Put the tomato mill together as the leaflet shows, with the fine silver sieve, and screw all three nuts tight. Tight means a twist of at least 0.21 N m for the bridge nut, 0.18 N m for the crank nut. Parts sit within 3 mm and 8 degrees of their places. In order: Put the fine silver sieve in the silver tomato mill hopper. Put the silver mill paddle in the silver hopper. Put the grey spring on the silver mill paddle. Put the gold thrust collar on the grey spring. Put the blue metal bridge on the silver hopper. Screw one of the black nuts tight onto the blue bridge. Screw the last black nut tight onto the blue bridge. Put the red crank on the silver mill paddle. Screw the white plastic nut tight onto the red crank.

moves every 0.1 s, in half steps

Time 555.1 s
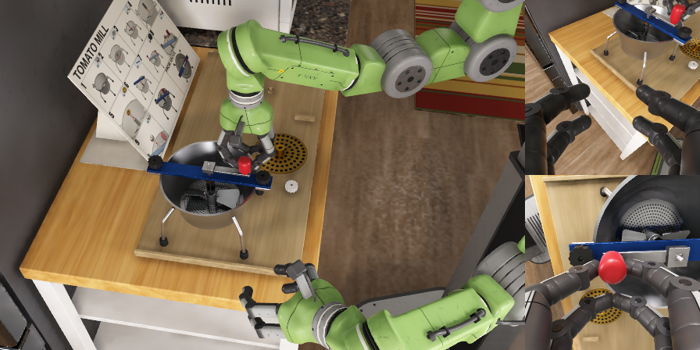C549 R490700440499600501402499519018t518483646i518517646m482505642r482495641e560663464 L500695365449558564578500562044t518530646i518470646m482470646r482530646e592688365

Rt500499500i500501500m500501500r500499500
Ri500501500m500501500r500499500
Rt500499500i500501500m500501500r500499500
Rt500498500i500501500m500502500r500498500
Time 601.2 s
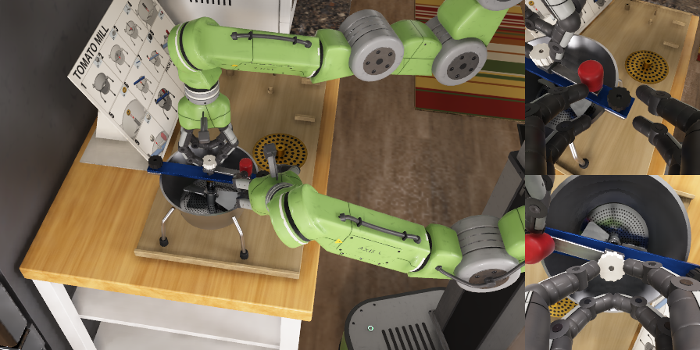C549 R472701443500600500400500491020t517482645i518518646m482505641r482495641e546652463 L498705428478560577596500527046t518530646i518468646m482470646r482530646e585690379

Li500503500
Li500504500
hold
R504498499500508498500 Li500504500
R506496499500522500500 Li500504500
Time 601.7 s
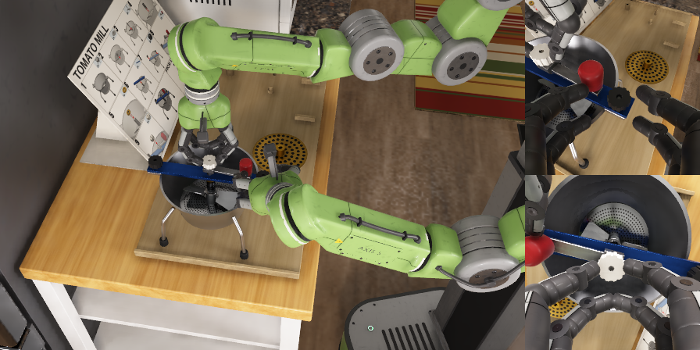C549 R472701443500600501400500496020t517481645i518517646m482505641r482495641e546652463 L498705428478560577596500527046t518530646i518469647m482470646r482530646e585690379

R509496497500532500500 Li500505500
R511496498500536500500i499457473e498504500 Le496498499
R509496497498536500500t502532483i499457473e498508500
R509496497498536500500i499457472
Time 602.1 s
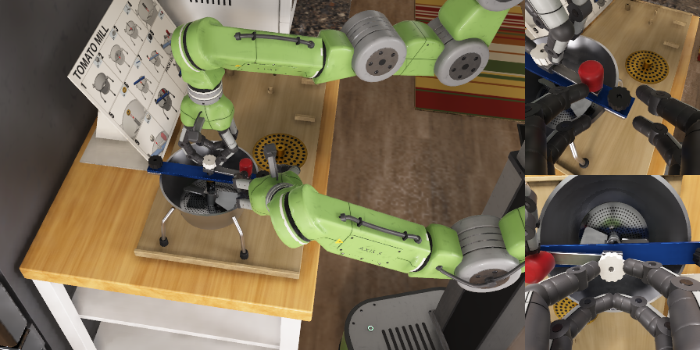C549 R473701443500600500402500521020t517481645i518517646m482505641r482495641e547653463 L498704428478560577596500527045t518530646i518469647m482470646r482530646e585690379

R509496497498536500500i498457473 Li500506499
R509498497500538500500i498457473
R507496497500530500500i498457473e498498498
R505496497i498457473
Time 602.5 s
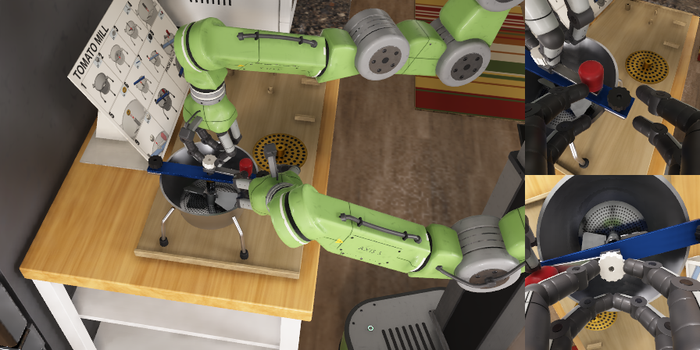C549 R474701443500600501409499542020t518482645i518518646m482505641r482495641e548652463 L498705428478560577596500527046t518530646i518469647m482470646r482530646e585690379

Ri498457473 Li500507499
Ri498457473
Ri498457473
R504498501500500500500i498457473
Ri498457473 Li500507498
Ri498457473 Li500508498
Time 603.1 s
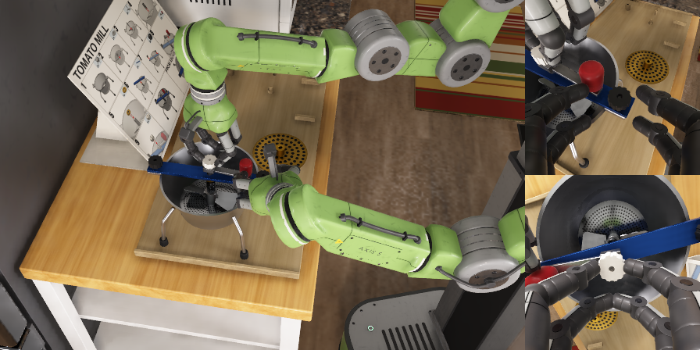C549 R474701443500600501409499541020t518482645i518518646m482505641r482495641e548652463 L498705428478560577596500527045t518530646i518469647m482470646r482530646e585691379

Ri498457473
R504498501500500500500i498457473
Ri498457473
Ri498457473
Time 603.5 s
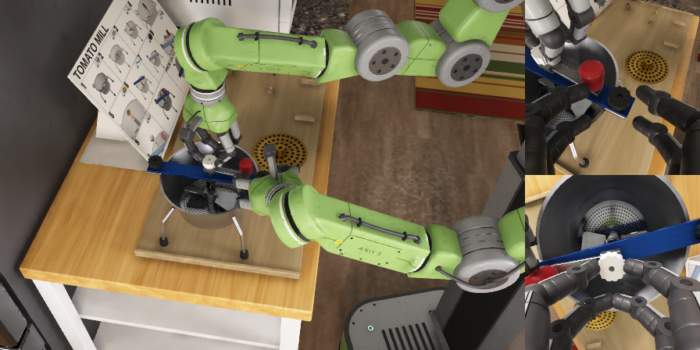C549 R474701443500600501409499541020t518482645i518518646m482505641r482495641e548652463 L498705428478560577596500527044t518530646i518470646m482470646r482530646e585691379

Ri498457473
Rt501523489i498467483m500479488r500521487
R502496498498504500500t500507498i499489497m500493497r500507497 Li500507499
R503496496t500499500i500500501m500501500r500499500
Rt500499500i500501500r500499500
Rt500499499i500501499m500501499r500499499
